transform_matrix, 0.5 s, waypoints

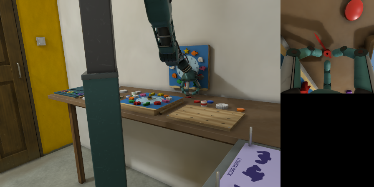R 368 448 14, 0 0 -100, -100 3 0, 31, tips 0 -24 137, 21 12 137, -20 12 136. Base. Camera -71 -733 325, 11 97 -22, 99 -13 -6
matrix: -0.031 -1.000 0.000 0.368 -1.000 0.031 -0.004 0.448 0.004 0.000 -1.000 0.014; gripper: 0.031; thumb: 0.000 -0.024 0.137; index: 0.021 0.012 0.137; middle: -0.020 0.012 0.136
base: 0.000 0.000 0.000

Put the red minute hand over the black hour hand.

matrix: -0.031 -1.000 0.000 0.368 -1.000 0.031 -0.003 0.449 0.003 0.000 -1.000 0.002; gripper: 0.030; index: 0.020 0.012 0.137; middle: -0.020 0.012 0.137
